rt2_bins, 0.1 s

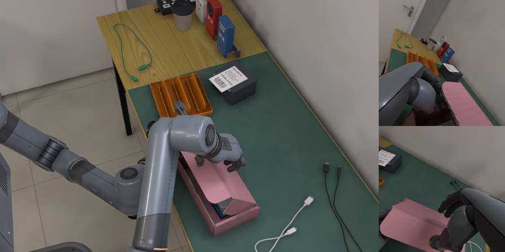R 622 -37 979, -18 18 -97, 98 4 -17, 51, tips 16 13 124, 27 80 125, 6 81 125, -16 81 121. L 603 82 881, 94 -1 -34, -1 -100 0, 0, tips 17 -39 124, 24 -55 125, 6 -54 124, -13 -52 121. Base. Camera 401 -571 1861, 17 58 -79, 96 -28 0

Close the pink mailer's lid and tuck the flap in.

0 129 136 127 119 133 137 121 128 128 128 128 128 128 128 128 128 128 128 128 128 128 128 128 128 128 255 128 128 128 128 128 128 128 128 128 128 128 128 128 128 128
